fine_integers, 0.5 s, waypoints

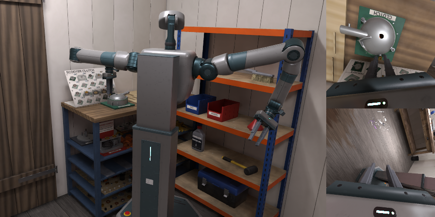R 16 -529 899, -64 30 -71, -31 74 60, 42. L 384 633 953, 0 0 -100, -100 4 0, 21. Base. Camera -1478 -582 1470, 89 36 -28, 38 -92 4
1609,-52924,89881,6859,-23696,-6797,4205,38437,63263,95323,21743,-22585,5,2110,0,0,0

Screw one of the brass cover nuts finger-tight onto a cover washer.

1633,-52927,89877,6851,-23677,-6810,4257,38560,63229,95359,30718,-6362,32,2110,13,1,3
